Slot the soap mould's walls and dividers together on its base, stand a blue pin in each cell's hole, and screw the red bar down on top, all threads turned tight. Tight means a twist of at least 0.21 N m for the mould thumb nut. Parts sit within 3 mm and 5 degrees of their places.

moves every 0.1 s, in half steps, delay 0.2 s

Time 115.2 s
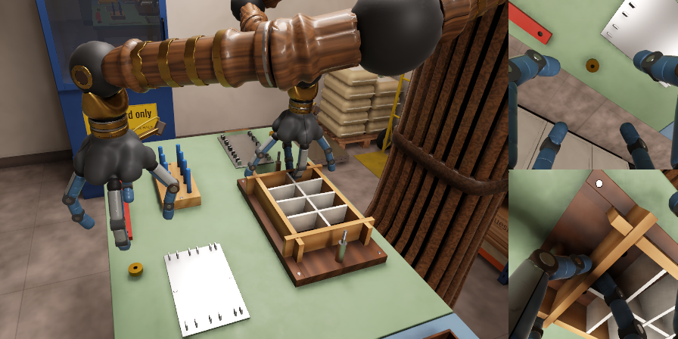C533 R532640466499600499525499403017t500482678i622500673m500518678r374499671e498550563 L444619386501600500598499522120t500575679i564500679m500435679r432500679e544524366

R496452499500504500500t500498501i512500491m500501501r490500492 Lt500488500i488500500m500513500r513500500
R485450496500510500500i509500493m500501500 Lt500488500i487500500m500513500r513500500
R461456491500516500500t500499500 Lt500488500i487500500m500513500r513500500
R435468484501520498500 Lt500487500i487500500m500513500r514500500
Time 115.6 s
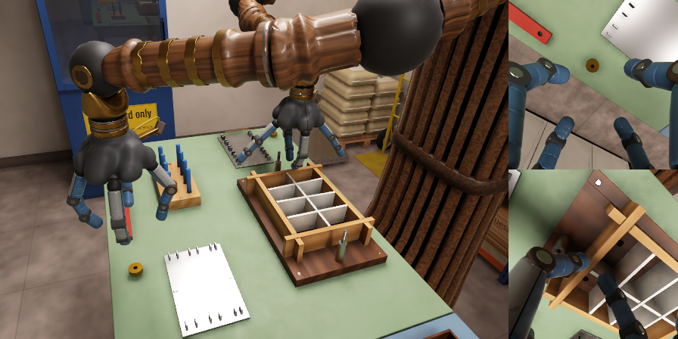C533 R531630466499600498523499403022t500479679i641500662m500521679r356500659e497547564 L444619386501600500598499522092t500561679i550500679m500450679r447500679e544524366

R413478482501524498500e490482499 Lt500487500i487500500m500513500r514500500
R403484479500526500500e490482494 Lt500487499i494500499m500506499r513500499
R401486478500526500500e491486489 Lt500487499i494500499m500506499r507500499
R401488478502524501500e490488487 Lt500488500r505500500
